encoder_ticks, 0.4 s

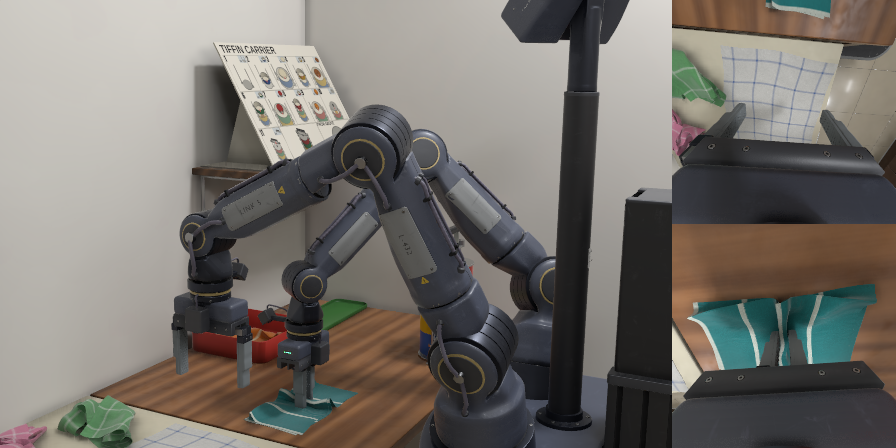R joints -34 55 -1 92 -22 46 51, 435 51 13, 0 0 -100, -2 -100 0, 13. L joints 2 19 -7 97 -20 62 -90, 450 310 147, 0 0 -100, -100 1 0, 108. Torso joints 466. Base. Camera -327 1354 625, 46 -87 -18, -88 -47 1
1660,2671,2033,3100,1798,2571,2631,13,2068,2268,1971,3151,1820,2758,1026,108,466,0,0,2048

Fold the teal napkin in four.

1660,2675,2031,3102,1797,2565,2632,9,2068,2268,1971,3151,1820,2759,1026,108,466,0,0,2048
